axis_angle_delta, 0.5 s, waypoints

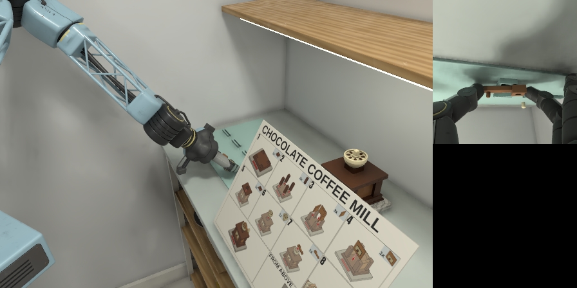R 727 -167 834, 64 -22 -74, 39 92 7, 68, tips 0 -47 176, 30 106 171, 0 44 178, -30 107 170. Base. Camera -17 -640 1438, 71 47 -52, 51 -85 -8

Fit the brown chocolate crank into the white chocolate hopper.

position: 0.0 0.0 2.2; gripper: 5.3; thumb: 0.0 1.3 -0.2; index: 0.0 0.1 -0.1; middle: 0.0 -1.9 -0.3; ring: 0.0 -1.2 0.6
base: -0.1 0.0 0.0
